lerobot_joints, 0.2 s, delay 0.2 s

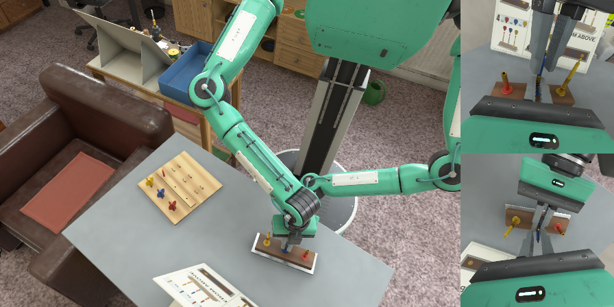R joints 62 13 -91 74 65 -75 -137, 592 -8 106, 0 1 -100, -37 93 0, 16. L joints 41 14 -102 77 -40 -70 -65, 593 -6 59, 96 -9 -26, -10 -100 0, 8. Torso joints 844. Base. Camera 992 -23 1012, -55 -23 -80, -39 92 0
{"right_j1.pos": 61.6, "right_j2.pos": 13.2, "right_j3.pos": -90.9, "right_j4.pos": 74.1, "right_j5.pos": 64.6, "right_j6.pos": -75.3, "right_j7.pos": -137.5, "right_grip.pos": 15, "left_j1.pos": 40.8, "left_j2.pos": 13.7, "left_j3.pos": -101.9, "left_j4.pos": 76.6, "left_j5.pos": -40.2, "left_j6.pos": -70.1, "left_j7.pos": -65.2, "left_grip.pos": 7, "t1.pos": 843.8, "forward.pos": 0.0, "left.pos": 0.0, "turn_left.pos": 0.0}

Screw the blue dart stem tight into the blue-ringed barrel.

{"right_j1.pos": 62.6, "right_j2.pos": 13.3, "right_j3.pos": -92.6, "right_j4.pos": 74.3, "right_j5.pos": 65.7, "right_j6.pos": -74.2, "right_j7.pos": -153.4, "right_grip.pos": 0, "left_j1.pos": 40.8, "left_j2.pos": 13.7, "left_j3.pos": -101.9, "left_j4.pos": 76.6, "left_j5.pos": -40.1, "left_j6.pos": -70.1, "left_j7.pos": -65.2, "left_grip.pos": 0, "t1.pos": 843.7, "forward.pos": 0.1, "left.pos": 0.0, "turn_left.pos": 0.0}
